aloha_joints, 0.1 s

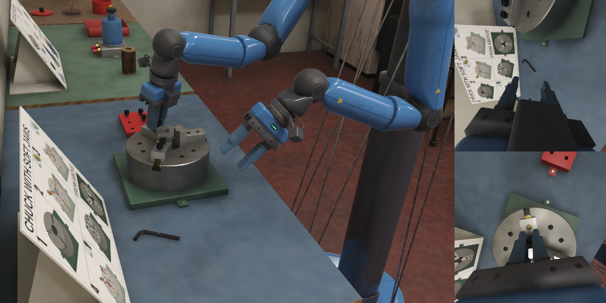R joints -25 34 70 -13 -102 -103, 607 -28 141, 12 -18 -98, -83 -56 1, 15. L joints 0 -18 130 0 -66 -98, 473 217 167, 72 0 -70, -69 14 -71, 48. Torso joints 783. Base. Camera 783 1073 685, -28 -83 -49, -96 29 6
[0.006, -0.311, 2.261, 0.004, -1.153, -1.718, 0.51, -0.428, 0.594, 1.224, -0.222, -1.782, -1.793, 0.16, 0.783, 0.000, 0.000, 0.000]

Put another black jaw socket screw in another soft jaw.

[0.005, -0.310, 2.261, 0.003, -1.154, -1.717, 0.51, -0.422, 0.594, 1.223, -0.222, -1.779, -1.798, 0.00, 0.783, 0.000, 0.000, 0.000]
